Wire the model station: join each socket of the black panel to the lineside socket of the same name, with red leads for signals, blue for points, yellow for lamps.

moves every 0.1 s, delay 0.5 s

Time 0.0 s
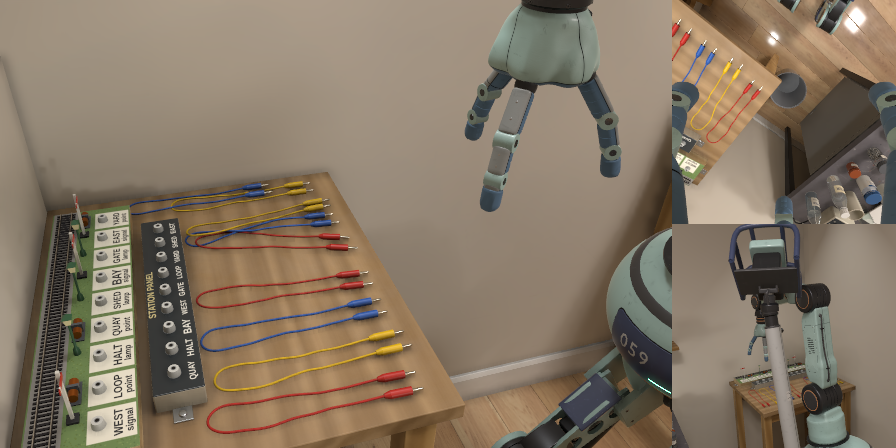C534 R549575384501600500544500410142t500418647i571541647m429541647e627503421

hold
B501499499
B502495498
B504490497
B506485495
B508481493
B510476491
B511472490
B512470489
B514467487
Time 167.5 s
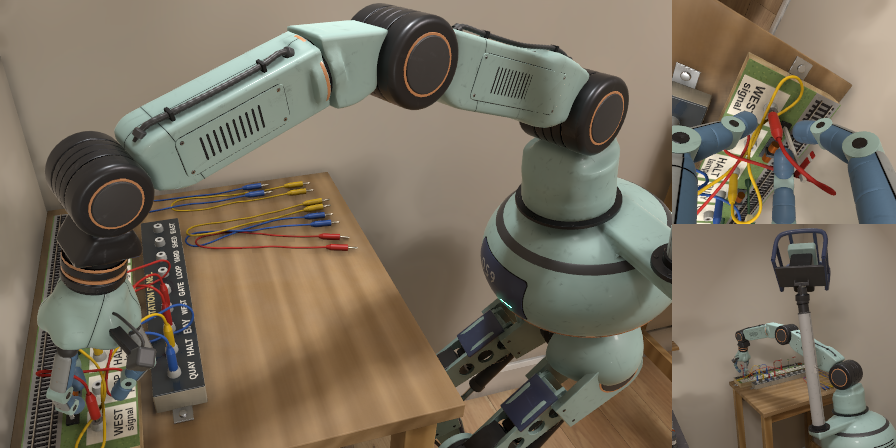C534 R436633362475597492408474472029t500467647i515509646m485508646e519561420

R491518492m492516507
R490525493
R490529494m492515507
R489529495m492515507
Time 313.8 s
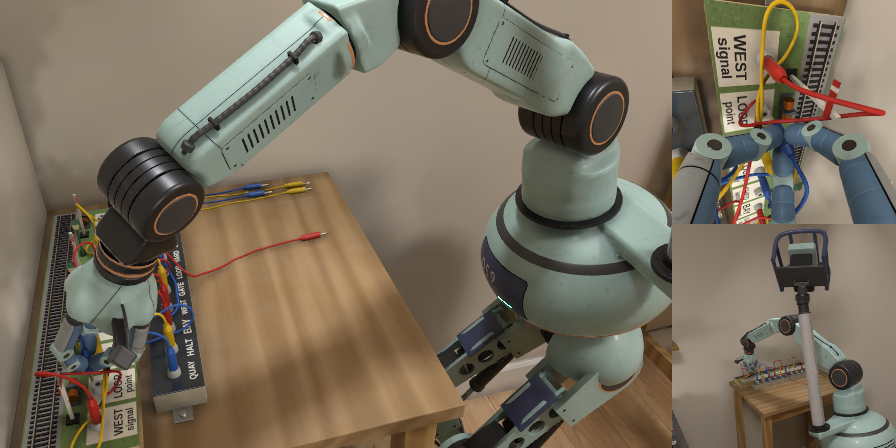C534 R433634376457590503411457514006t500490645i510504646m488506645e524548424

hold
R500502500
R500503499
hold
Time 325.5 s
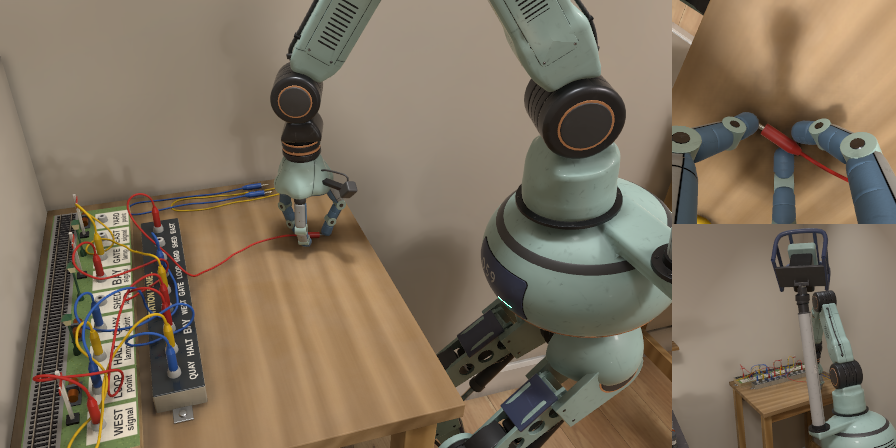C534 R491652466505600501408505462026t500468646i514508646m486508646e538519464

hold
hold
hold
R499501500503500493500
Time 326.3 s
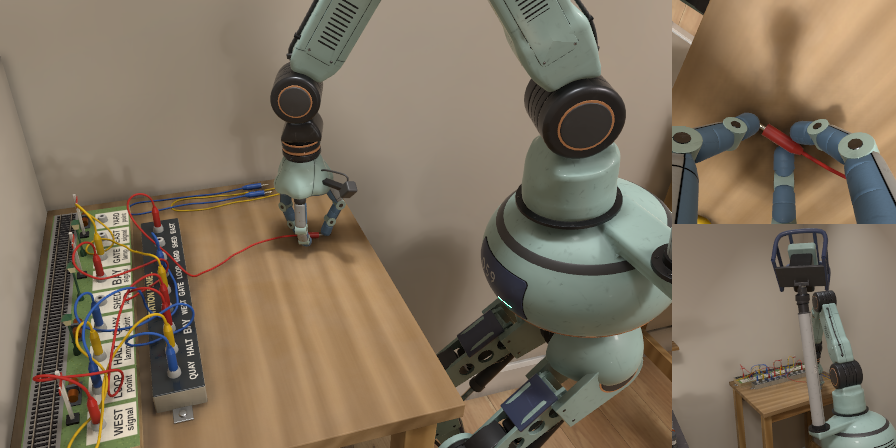C534 R491652466505600501408505462024t500469646i513507647m488507647e538519464

R498501499507500481500i500501500
R498501499508500482500
R498501499508500482500m500499500
R498502499507500481500
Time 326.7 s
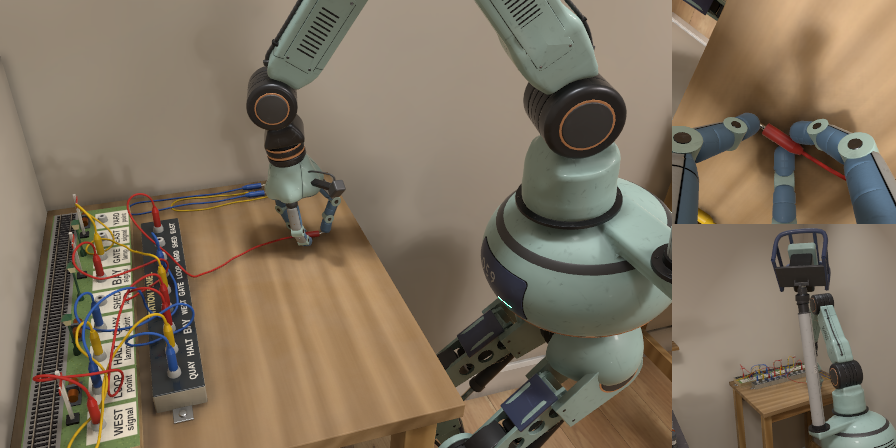C534 R491652466522597509410524463024t500469646i513507647m488507646e532524462

R499502499507500482500i499499500m501500500
R499501500505500489500m501501500
hold
hold
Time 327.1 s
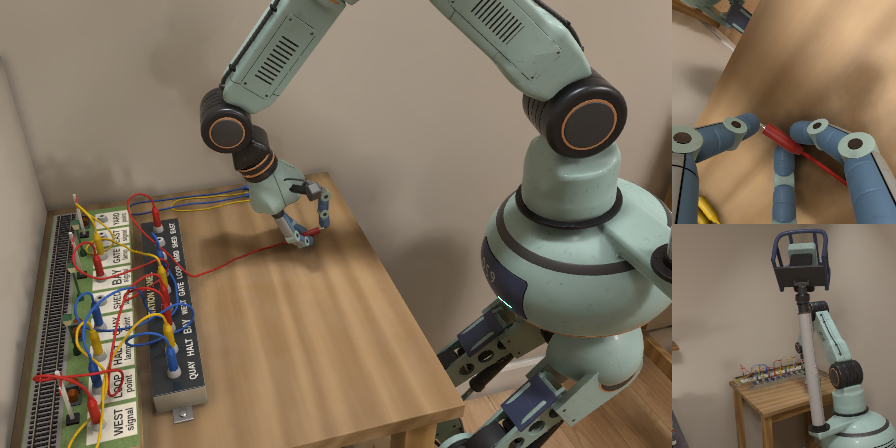C534 R491652466547586519420551467024t500469646i513507647m488507646e521535459

hold
Rt500505500i499500500m500499500
hold
hold
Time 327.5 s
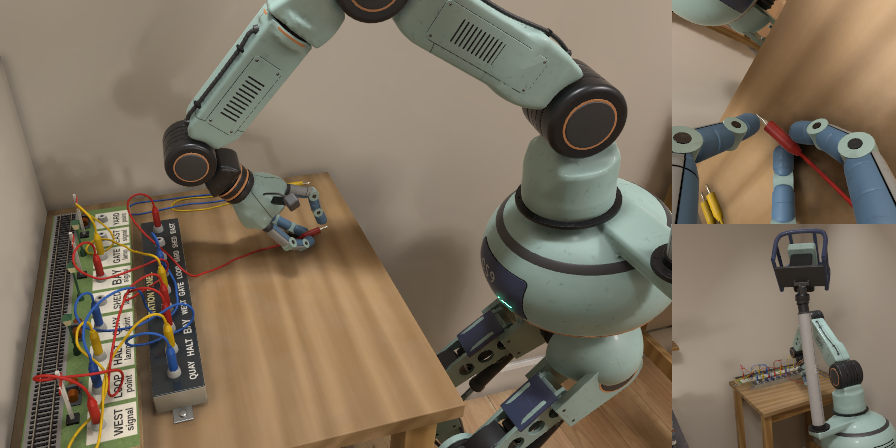C534 R490651466565571527435571473024t500469646i513507647m488507647e512547457

Rt500505500m501500500
hold
Rt500505500
Rt500505500
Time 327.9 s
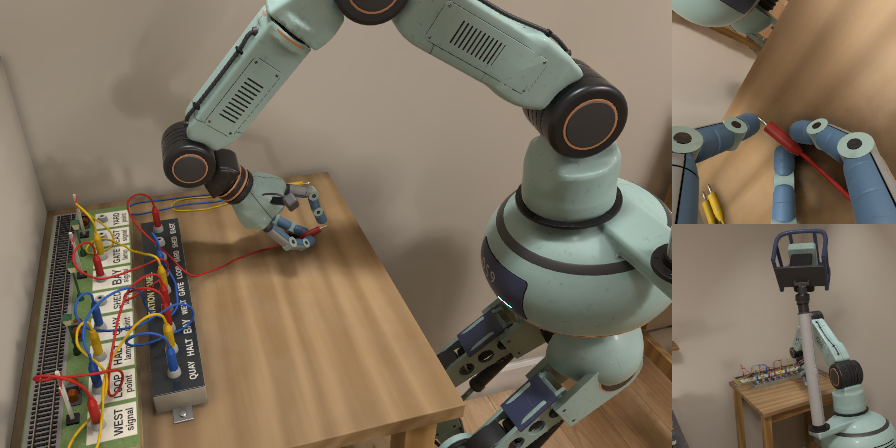C534 R490651466566571527435571473024t500469646i513507647m488507647e511547457

Rt500505500
Rt500505500
Rt500505500
Rt500505500
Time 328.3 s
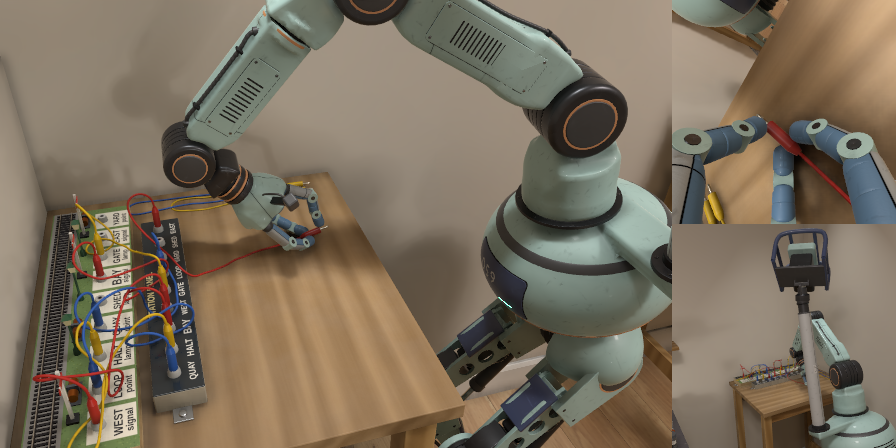C534 R490651466566571527435571473019t500476646i513507647m488506647e511547457

Rt500505500
Rt500505500
Rt500501499i496499498m503499498
Rt500504498i491496496m509496496
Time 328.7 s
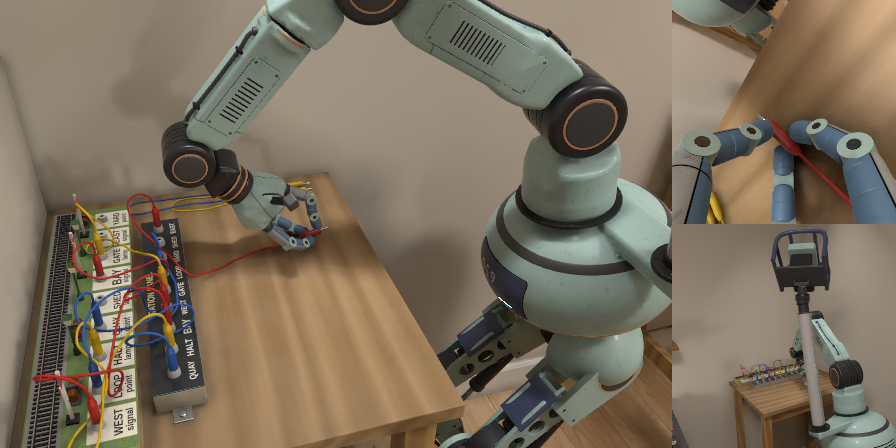C534 R490651466566571527435571473015t500482646i513507647m488506647e511547457

Rt500507496i487493493m513493493
Rt500508496i486492492m515492492
R501499500498500504500t500507496i486494492
R502498500497500508500m514495492
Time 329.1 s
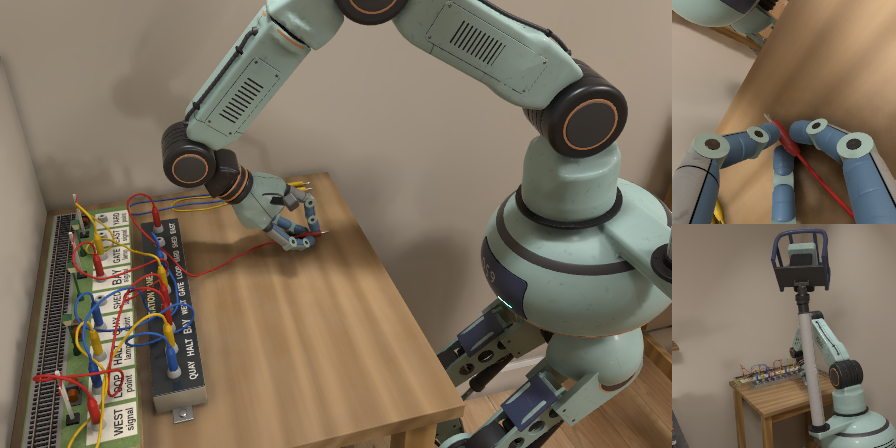C534 R490651466566571527435571473011t500488647i513507647m488507647e511547457

R503497501496500510500
R502497501495500512500
R503496502495500513500
R504494502494500514500
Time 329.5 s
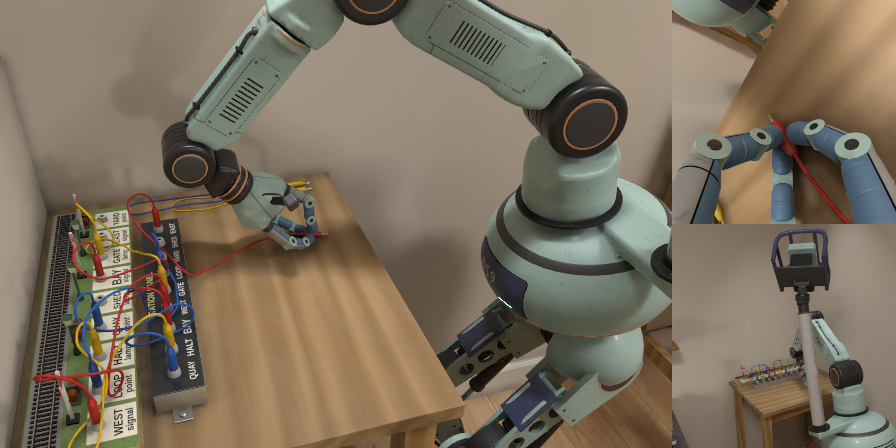C534 R490651466566571527435571473006t500490645i511505646m490504646e511547457

R505492502494500515500
R506491503494500515500
R505489502494500515500
R504487502493500517500
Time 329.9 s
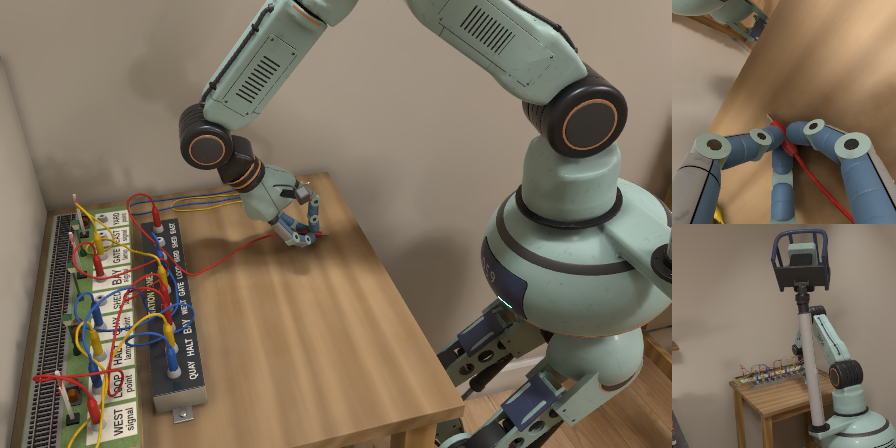C534 R491651466554581522425559469006t500490645i511505646m490504646e518538458

R504485502493500517500
R503486501494500515500t500505497i485496492
R501492500496500510500
hold
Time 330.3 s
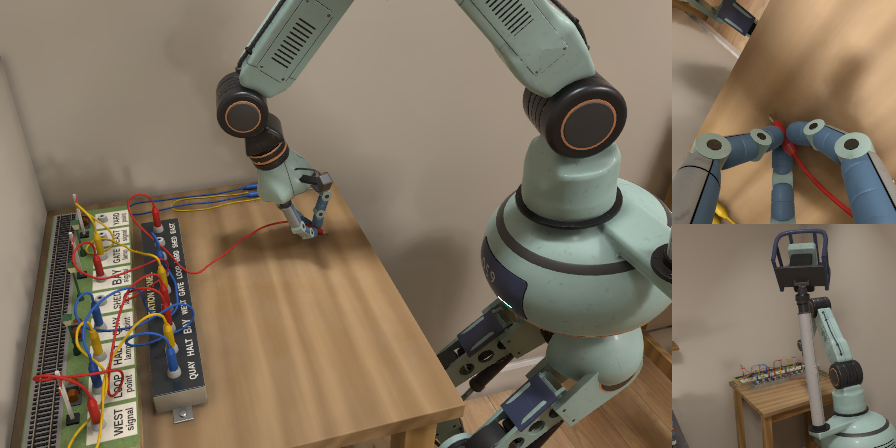C534 R493648467535593514415538464006t500491645i511505646m490504646e529526461

Rm515496492
R500500500
R498498500t500505498
R487492500499500503500
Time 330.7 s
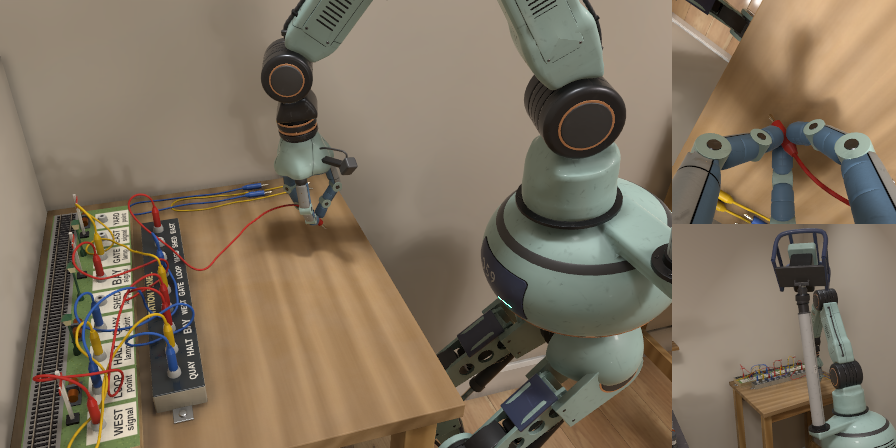C534 R494643467511599504408512462006t500491645i511505646m490504646e544515464

R473485500498501506500
R463480500497502509500
R457477500496502511500
R456475500496501511500
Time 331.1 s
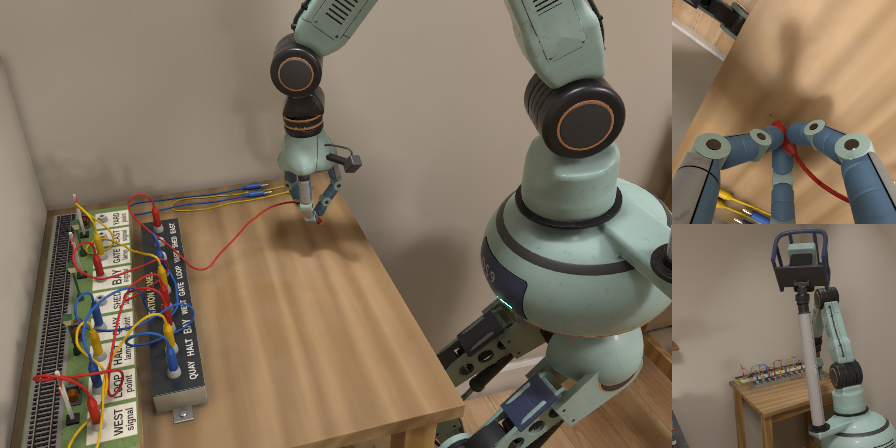C534 R493642467508600503408508462006t500491644i511505646m490504646e546514464

R456476500496502511500
R453477498496502512500
R453479497496502512500i485495492
R453483496496502511500t500504498
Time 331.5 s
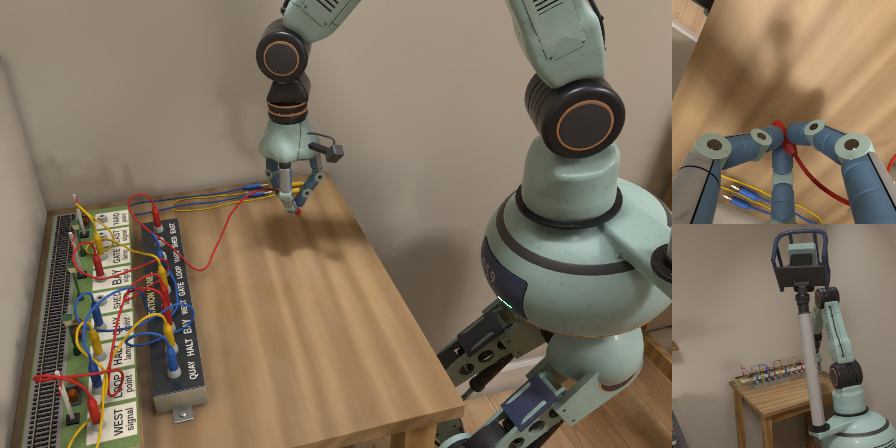C534 R483636467500600500407500463006t500491645i511505646m490504646e546514465

R451487495496502511500
R451492493496502512500m516496492
R451496491496502512500i484495492
R451499490497502512500i484496492
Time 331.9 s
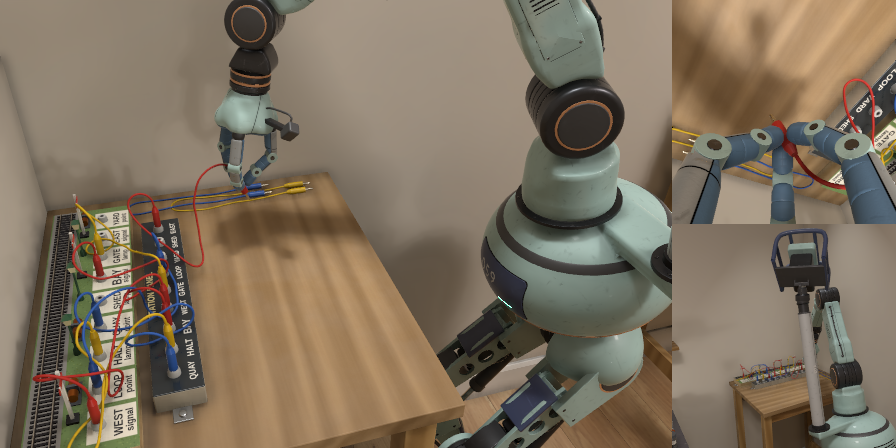C534 R462626466483598494408482466006t500491645i511505646m490504646e544515466

R450502489497501512500
R452508488498501508500i484495491m516496491
R456515489499501505500
R471523493t500507497i486493492m514493492
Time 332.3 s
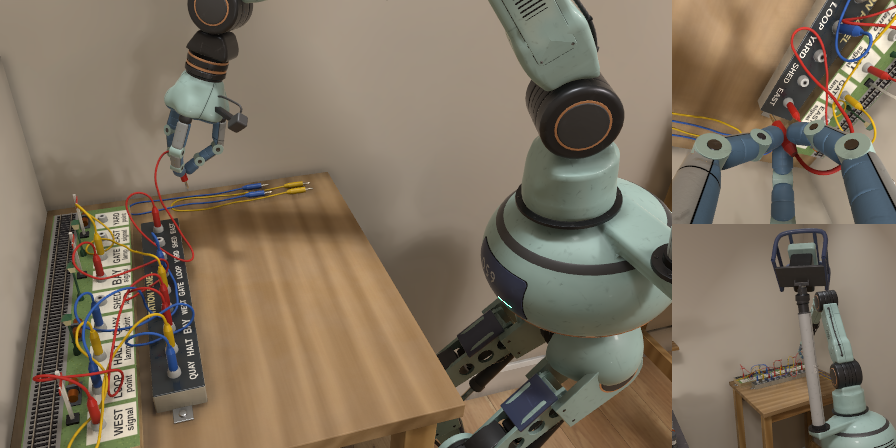C534 R440619463467594489411465471006t500491645i511505646m490504646e537519466

R486528497
R496525499
R500520499
R501512499
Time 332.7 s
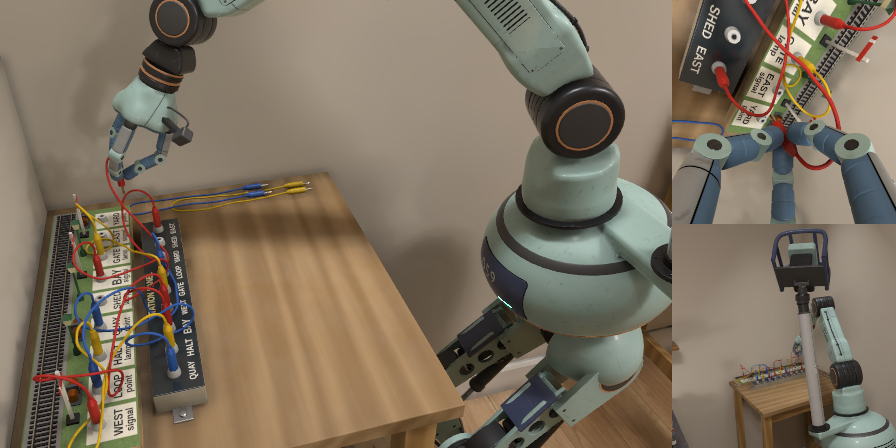C534 R421619459454588486416452474006t500491645i511505646m490505646e526529466

hold
hold
hold
R500503499500500498500
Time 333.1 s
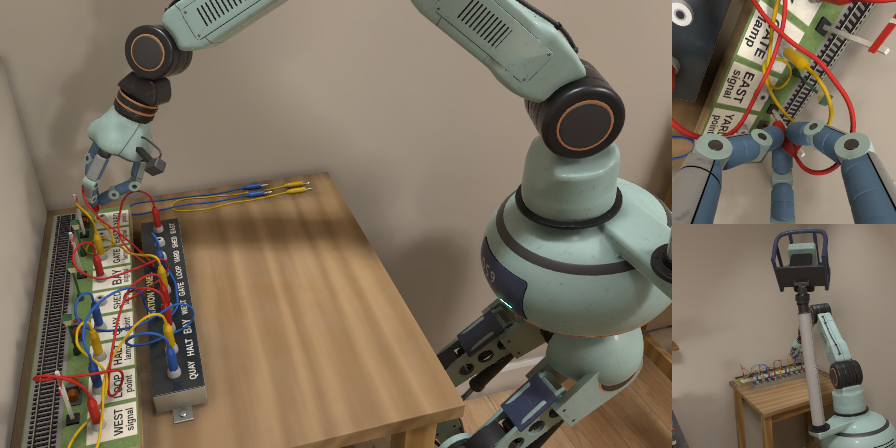C534 R410630457452586486417450475005t500491645i511505646m490504646e517538465

R501506497501500496500
R501506498
R500505499
R500504501
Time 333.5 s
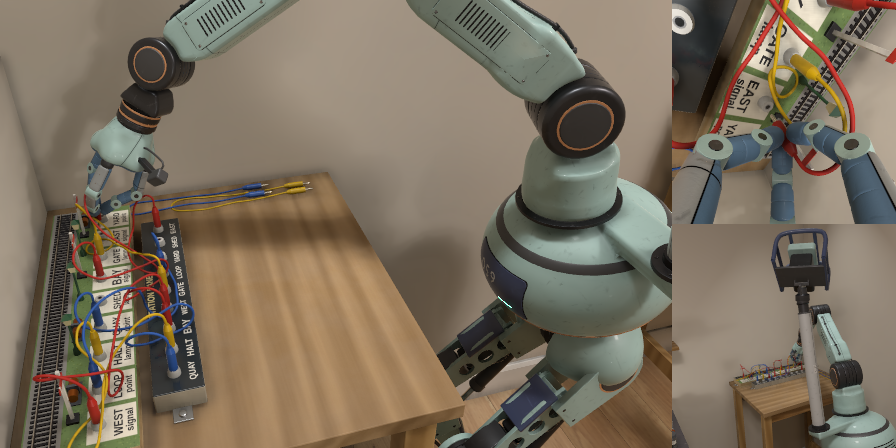C534 R410634456452586485417450475005t500491645i511505646m490504646e517539465

R499502501
R498501501
R499502500
R500502500
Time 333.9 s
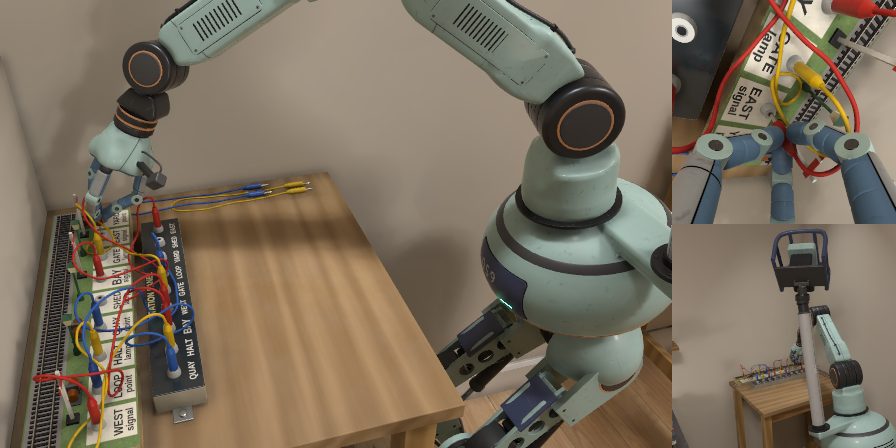C534 R410636456455588486416453474005t500491645i511505646m490504646e516540465

R500502500
R500502500
hold
hold
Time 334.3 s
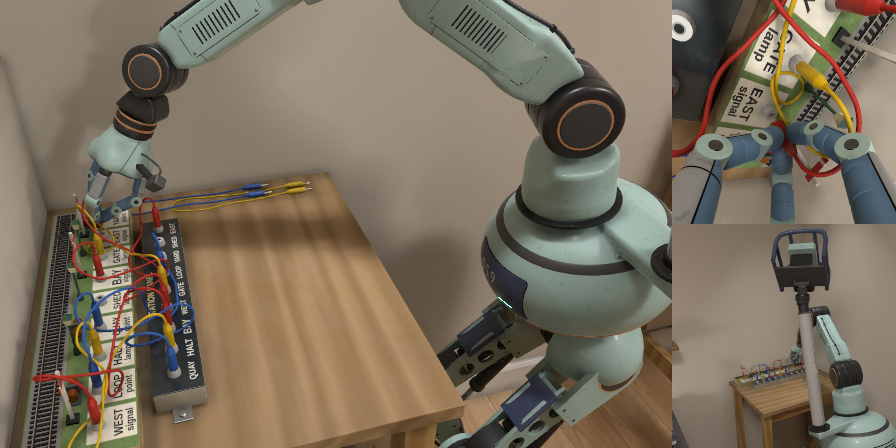C534 R410637456455588486416453474005t500491645i511505646m490504646e515541465

R500503500
R500506500
R501507500
R501508499
hold
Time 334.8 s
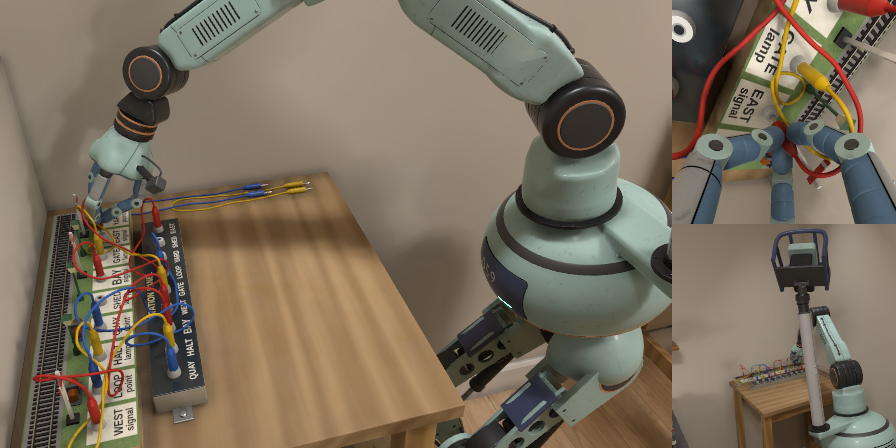C534 R410637456455588486416453474005t500491645i511505646m490504646e515541465

hold
hold
R500507500t500505497i484492491m517493491
R500508500i483491490m517492490
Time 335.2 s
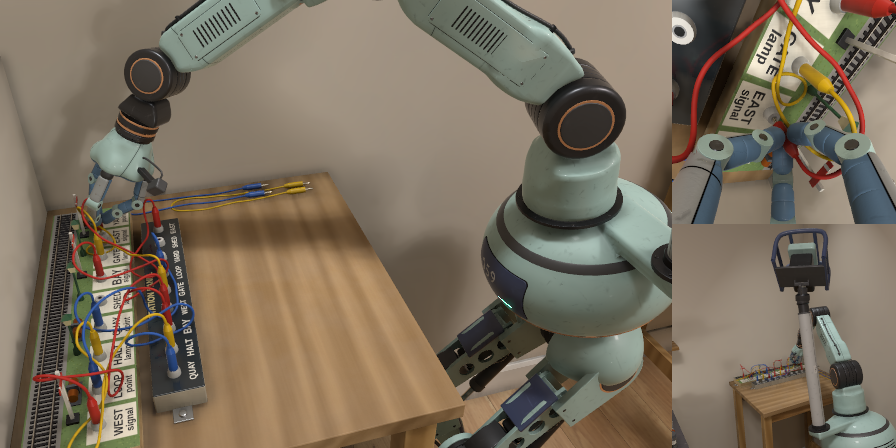C534 R410638456454588486416452475005t500492644i511505646m490504646e514541465

hold
hold
R499506500t500505498i483493490m518493490
R499508500t500506497i482493489m518493489
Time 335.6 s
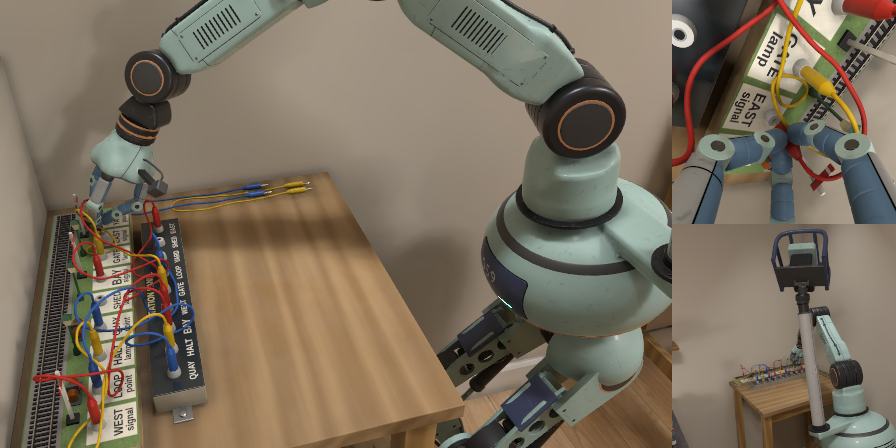C534 R410639456454588486416452475003t500494643i511505646m490504646e514542465

Rm519493489
Ri482493489
Rt500493504i500503501m500503501
Rt500498502i493499498m507499497
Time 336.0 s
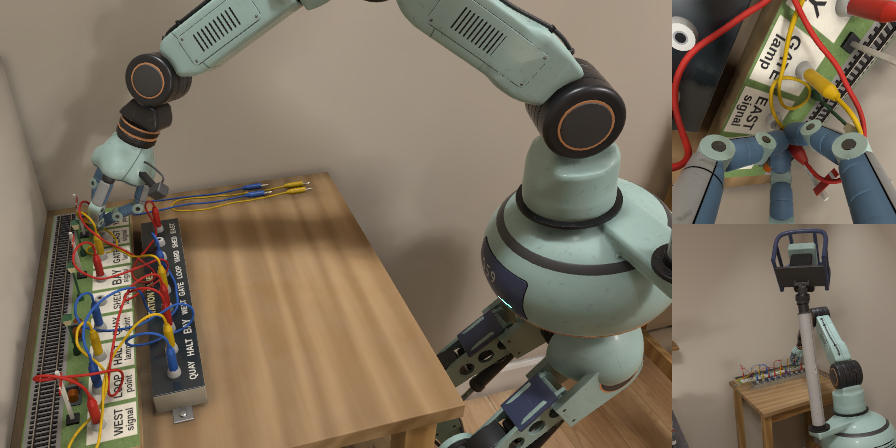C534 R410640456454588486416452475000t500496642i510502645m491502645e514542465

R499503500t500504498i486495492m514495492
R499496500t500508495i483493489m518493489
R500489500t500507496i484493491m516493491
R500486500t500497502i499501500m502501500
R500486500t500501500i494497497m507497496
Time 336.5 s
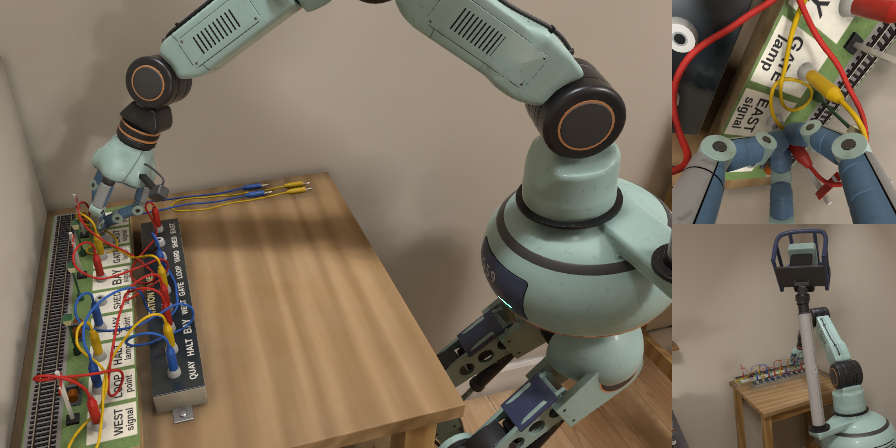C534 R410641456454588486416452475000t500496643i510503645m491502646e514543465

R500491500t500506497i488494493m513494492
R500497500i487493492
hold
hold
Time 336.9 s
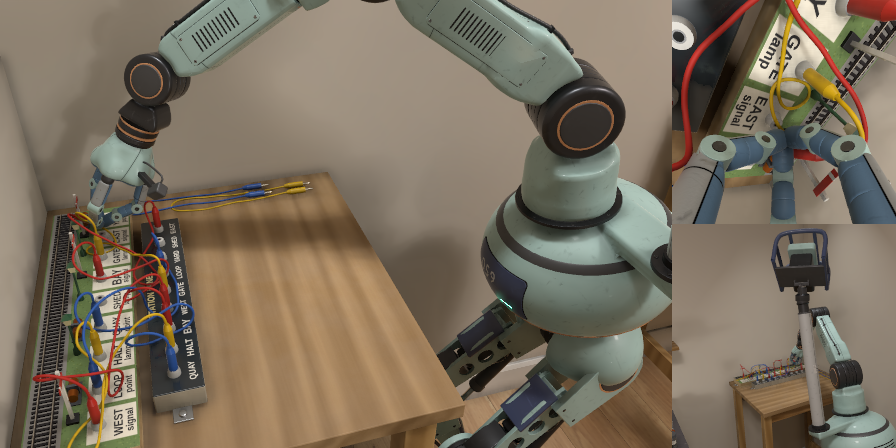C534 R410639456455588486416453475000t500495643i507504645m493503645e514542465

R500491500t500506497i489494493m512494493
R500481500500499500500t500500499i495497496m506497496
R502479498502495499500t500491501i505503499m496503499
R503482495503490499500t500485502i511507501m489508501
R503488492504486499500t500486503i511508502m489508502
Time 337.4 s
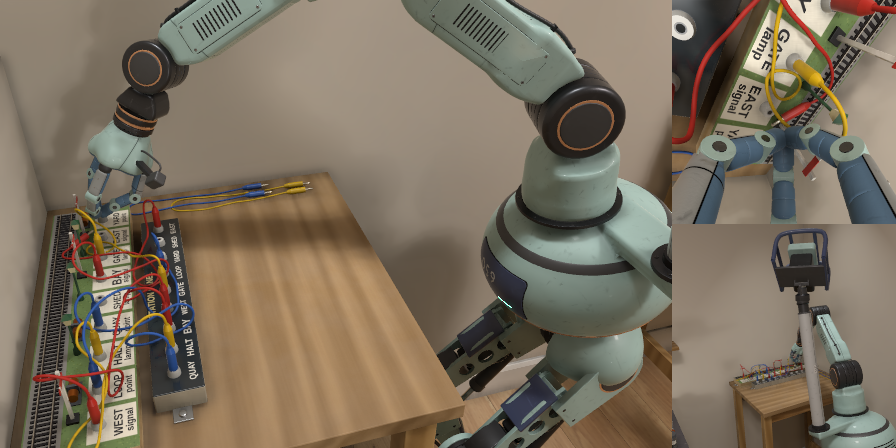C534 R410635456455588486416453474000t500494644i507504645m493503645e515540465

R504493491505484499500i509506503
R505496490506484499500
R505497490505484500500i501500500m499500500
R505498490505484500500
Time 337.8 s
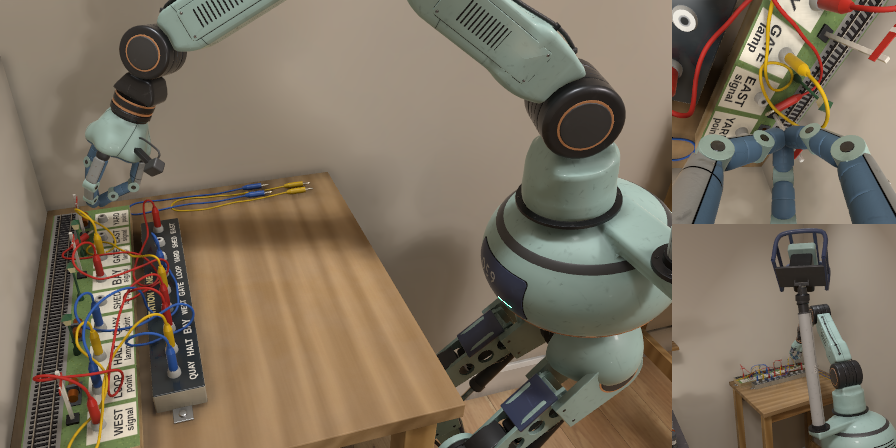C534 R410630456455588486416453473000t500493644i507504645m493503645e517538465

R505499489505483500500
R505499489505483500500
R505500490505484501500
R506500490506484501500
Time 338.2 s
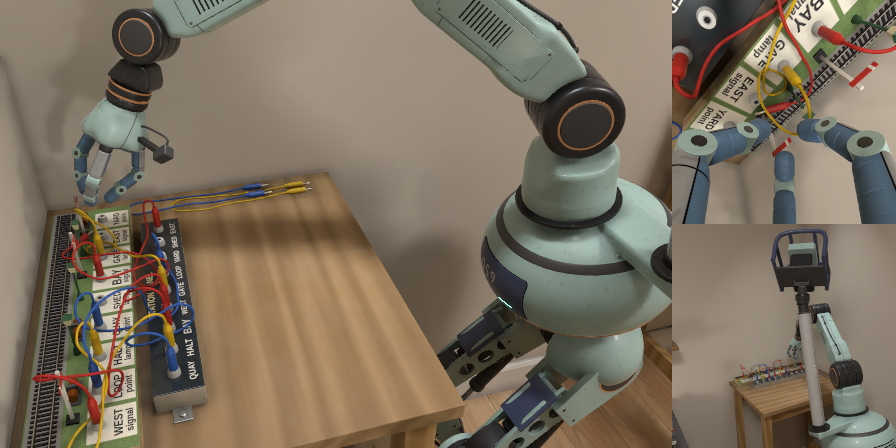C534 R412625452460590483425457450026t500479647i518511647m482511647e518537464

R506500489506483502500
R505500489505484502500
R505501490504484502500
R505502490504484502500
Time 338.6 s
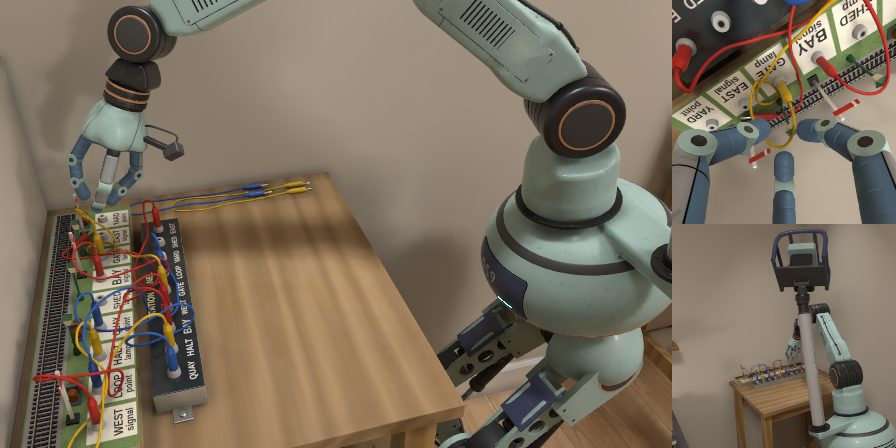C534 R415624447465591480441462429026t500479647i518511646m482511647e518537463

R505502490504484503500
R505503490504484503500
R505505491504484503500
R503509495503487503500
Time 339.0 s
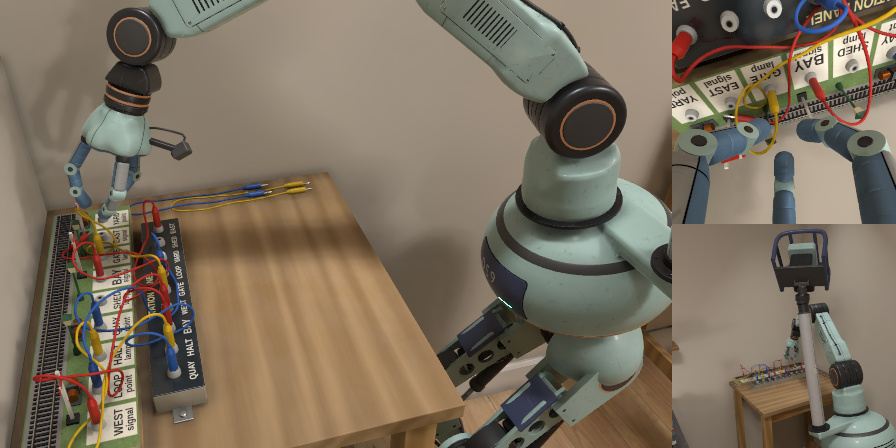C534 R417624442467592479461467414026t500479647i518511646m482511647e519536461

R501511498502491502500
R500508500501496501500
hold
hold
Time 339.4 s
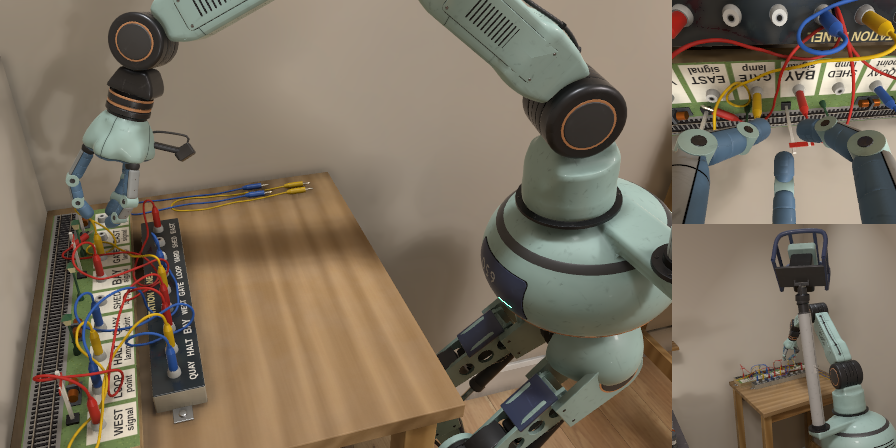C534 R420625438469592477486471405026t500479647i518511646m482511647e520536460

hold
R499509500501496504500
R497518500502492508500
R497523501502493507500
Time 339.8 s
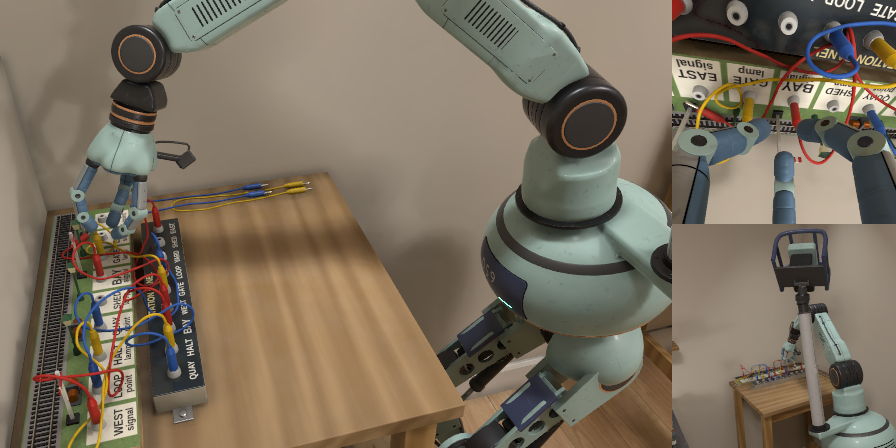C534 R420629436469592475500474403026t500479647i518511646m482511647e519537460

R498523501501495505500
R500521500
R500517500
R500512500
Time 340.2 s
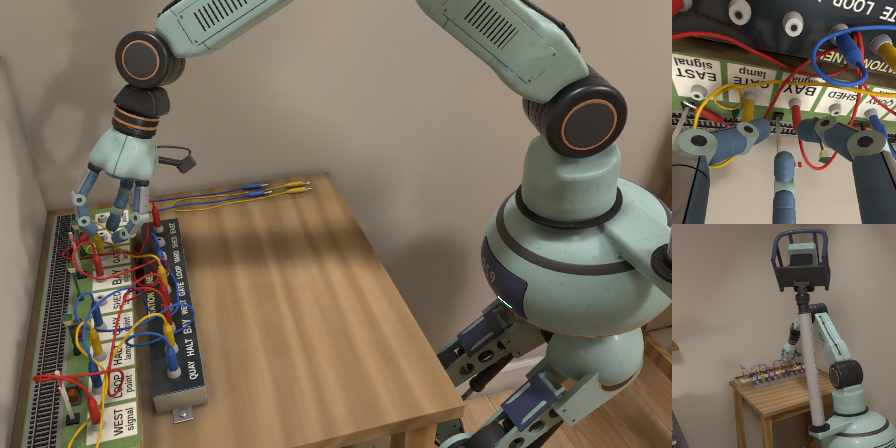C534 R420632436466591475505475403026t500479647i518511646m482511647e519537460

R501510500
R500506500
hold
R500502499500500500500
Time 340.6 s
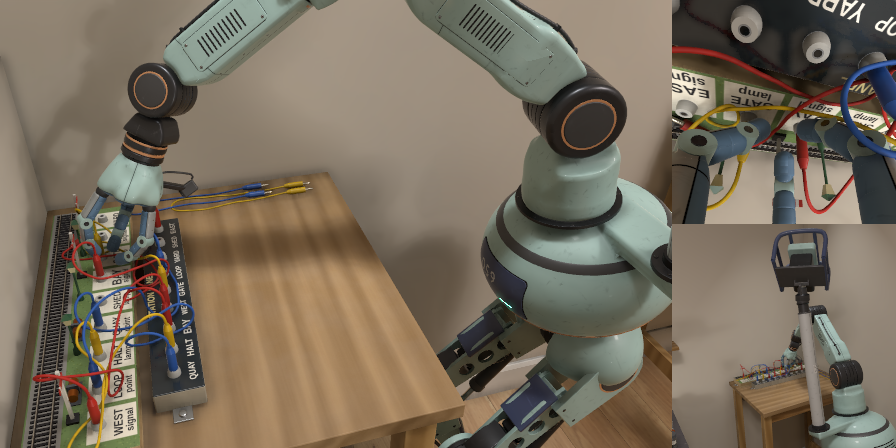C534 R419640437462589474513477404026t500479647i518511646m482511647e517539460

Ri501500501
Rt500504501i497498501m504497500
hold
Rt500504500i496497500m504497500
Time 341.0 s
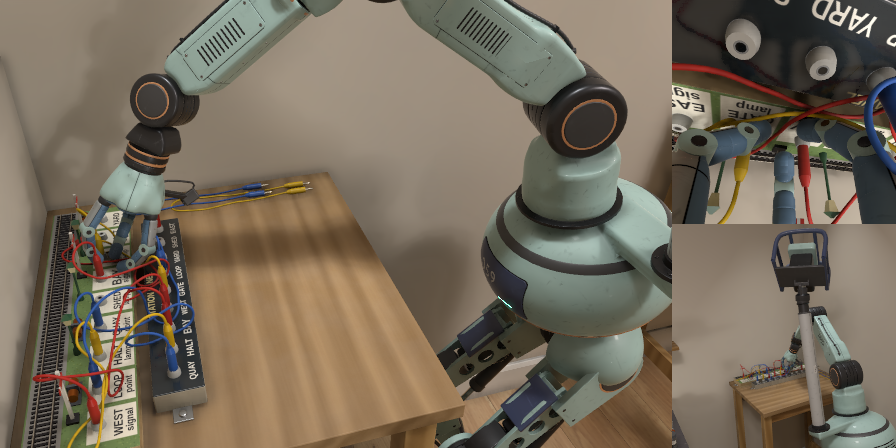C534 R419644437462589474513477404025t500480646i518511646m482511647e515541460

Rt500505500i495497500m505497500
Rt500505500i495497500m505498500
Ri495497500m505498500
Rt500505500i495497500m505497500
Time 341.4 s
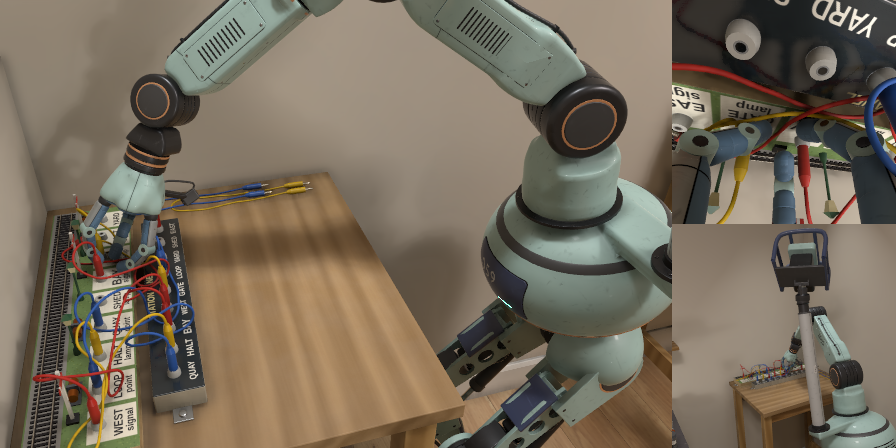C534 R419644437462589474513477403022t500481647i517510647m483509647e515541460

Rt500505500i495497500m505497500
Rt500505500i495497500m505497500
Rt500505500i494496499m506497499
Rt500506499i494496499m506496499
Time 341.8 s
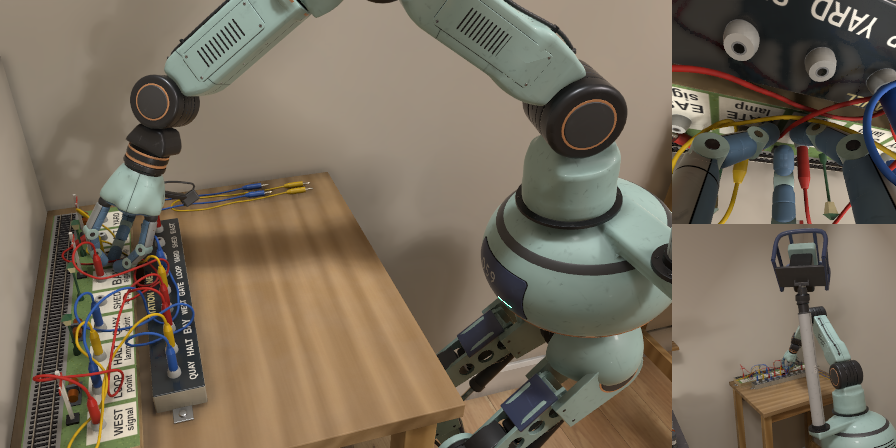C534 R419644437462589474513477403011t500487647i512507647m488507647e515541459

Rt500507499i493495499m507496499
R500501500t500507497i491494495m508495496
Rt500514492i483489488m516490489
Rt500521488i475485481m523486482
